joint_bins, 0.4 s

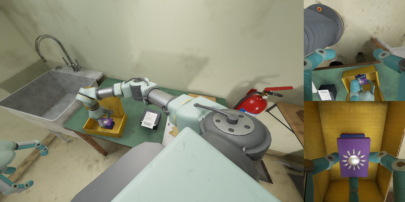R joints 70 11 -86 64 -137 98 103, 573 -57 68, -1 0 -100, -18 98 0, 55, tips 0 -38 146, 33 17 146, -29 14 146. L joints 89 46 -76 128 -127 125 93, 388 195 302, 0 0 -100, 57 82 0, 80, tips 0 48 147, 41 -24 146, -41 -24 147. Torso joints 458. Base. Head -42 49. Camera 86 -51 691, 49 -44 -75, -67 -75 0

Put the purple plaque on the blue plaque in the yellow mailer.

123 126 128 120 128 121 126 74 127 116 132 139 140 134 124 132 129 128 128 128 128 128 128 128 144 128 128 128 128 128 128 128 128 128 128 128 128 128 128 128
